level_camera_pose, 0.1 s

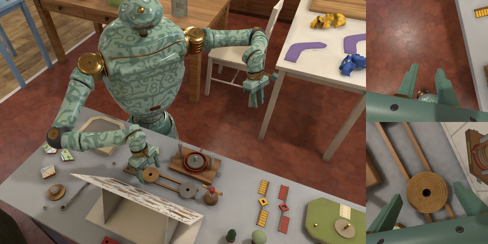R -150 975 612, 20 97 -16, -62 0 -78, 88. L 323 806 860, 22 94 -27, -79 0 -62, 30. Base. Camera 1008, -1 73 68, 100 1 0
R462744403520597484438500422088 L581702465522594473421500438030 B500500500

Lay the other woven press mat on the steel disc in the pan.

R463745403520597484438500422088
